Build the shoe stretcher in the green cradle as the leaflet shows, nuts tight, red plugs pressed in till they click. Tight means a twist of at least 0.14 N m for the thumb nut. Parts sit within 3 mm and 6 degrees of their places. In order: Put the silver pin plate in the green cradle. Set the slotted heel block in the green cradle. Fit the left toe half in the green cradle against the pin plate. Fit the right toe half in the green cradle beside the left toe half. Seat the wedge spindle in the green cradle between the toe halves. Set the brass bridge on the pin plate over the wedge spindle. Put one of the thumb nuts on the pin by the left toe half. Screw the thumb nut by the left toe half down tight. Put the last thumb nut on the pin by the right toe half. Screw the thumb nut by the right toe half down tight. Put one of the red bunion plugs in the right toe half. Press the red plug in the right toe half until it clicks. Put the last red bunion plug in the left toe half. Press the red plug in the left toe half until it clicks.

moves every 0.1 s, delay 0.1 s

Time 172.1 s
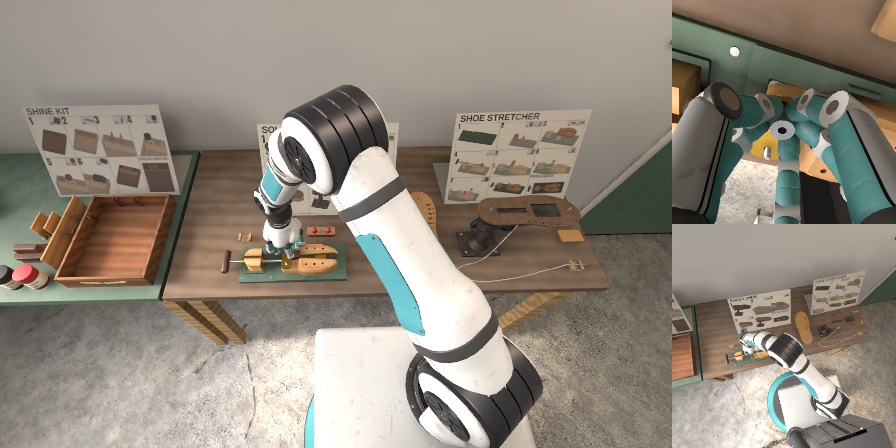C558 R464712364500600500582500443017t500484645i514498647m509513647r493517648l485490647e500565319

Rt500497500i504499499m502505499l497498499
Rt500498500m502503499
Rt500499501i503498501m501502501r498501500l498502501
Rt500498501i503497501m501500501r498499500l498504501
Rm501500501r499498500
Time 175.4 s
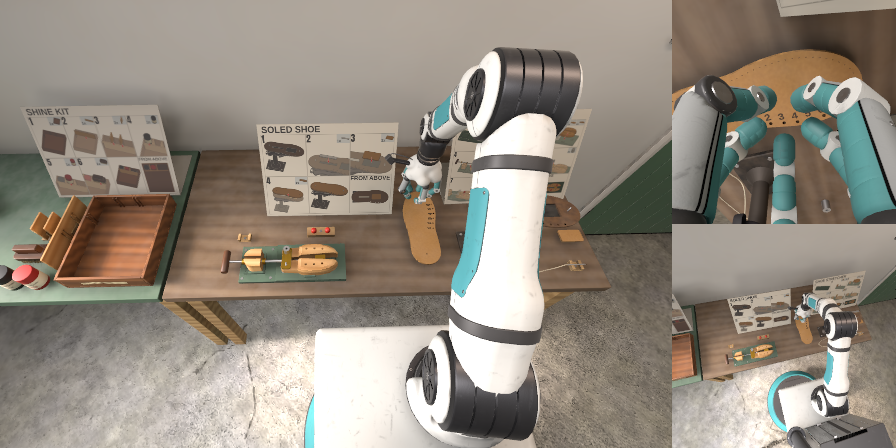C558 R563695403500600500592500538029t500477647i521493647m513518647r487518647l479493647e554560331

R562499506501485500500
R562499503501485499500
R561500501500484499500
R561499502500484500500
R562499502500485500500
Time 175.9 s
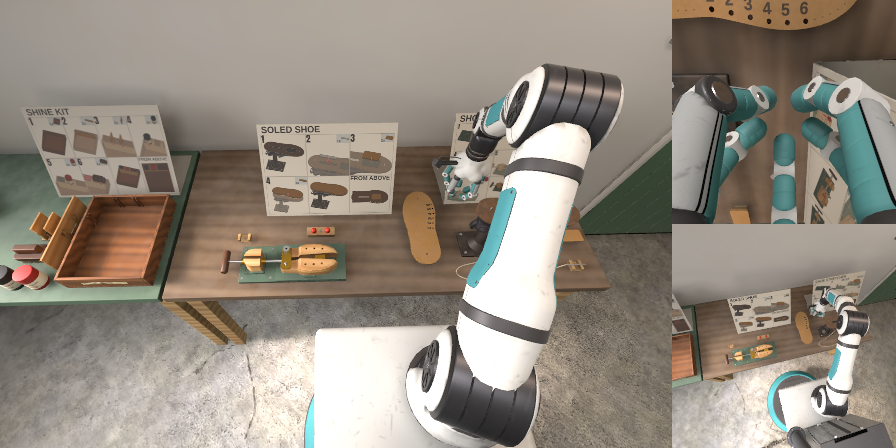C558 R596695406500600500577500563029t500477647i521493647m513518647r487518647l479493647e570567332

R562499502500488499500
R561500501500492499500
R559501501501496499500
R555503501
R546506501
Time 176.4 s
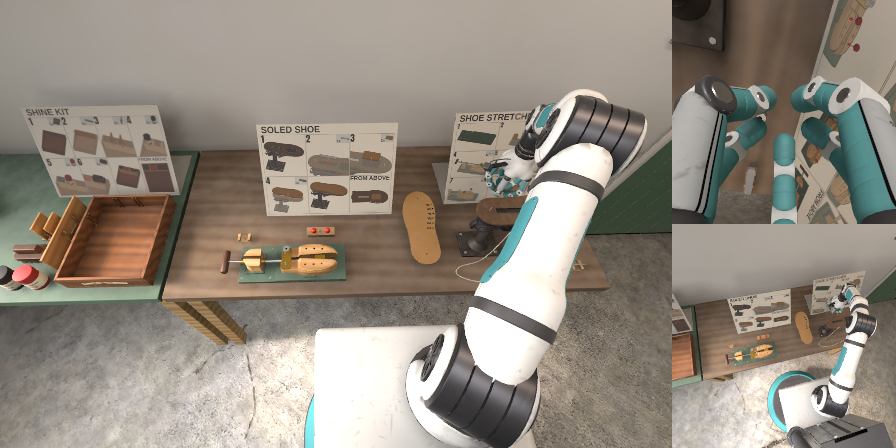C558 R629695407499600500564501577029t500477647i521493647m513518647r487518647l479493647e586579332

R536509501
R522513500
R510517497
R502521491
R501521486
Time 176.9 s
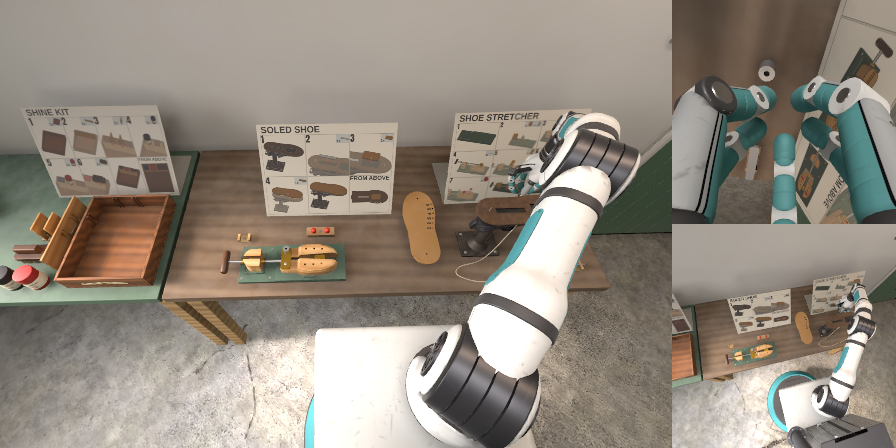C558 R646702408500600500564500577029t500477647i521493647m513518647r487518647l479493647e594593333

R500518487
R499513492500500500500
R499507497
hold
hold
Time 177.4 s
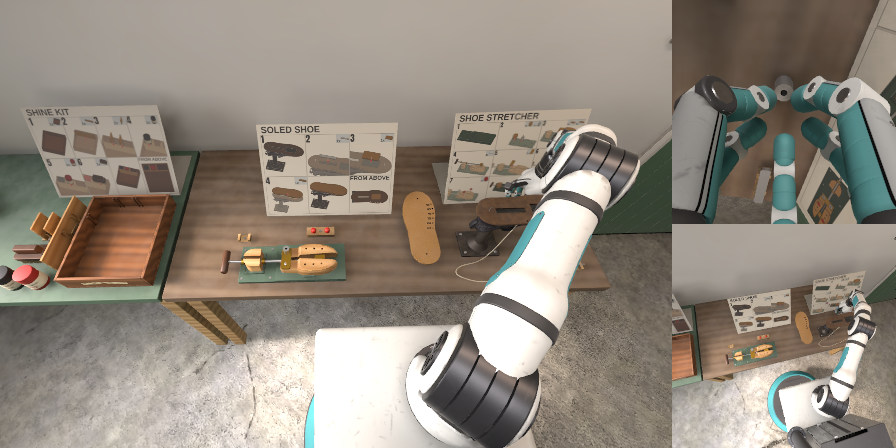C558 R646711403500600500564500577029t500477647i521493647m513518647r487518647l479493647e595595333

hold
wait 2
R498498499
hold
hold
R499499499
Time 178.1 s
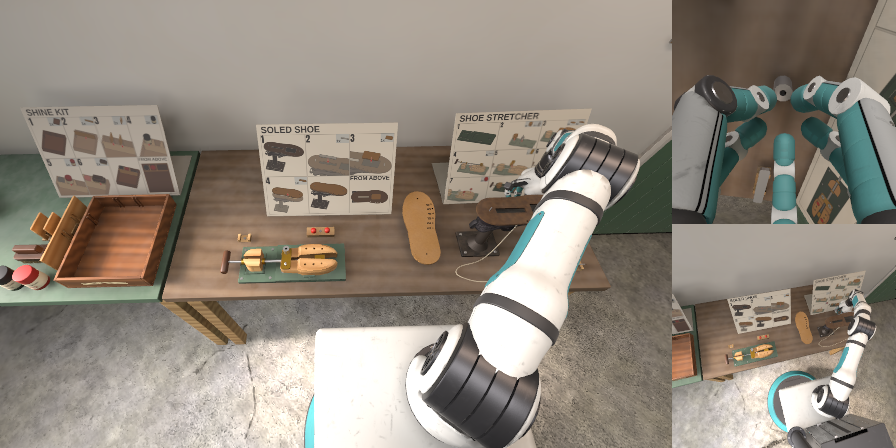C558 R646711403500600500564500577029t500477647i521493647m513518647r487518647l479493647e595595332

hold
R499500499
R499507499
R500516499
R500522498
R500523498
R499518499
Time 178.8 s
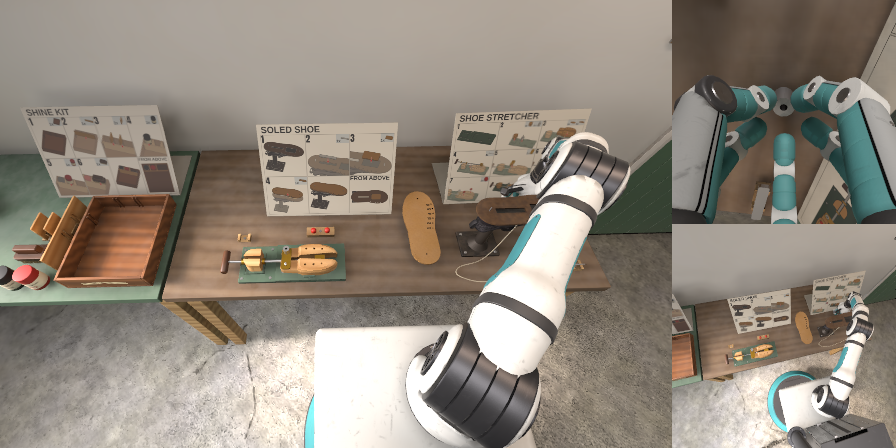C558 R646718403500600500564500577029t500477647i521493647m513518647r487518647l479493647e596599333

R499513499
R499506499
hold
hold
Rt500503500i498501500m499499500r501498500l502501500
Rt500506500i495502500m497496500r503495500l505502500
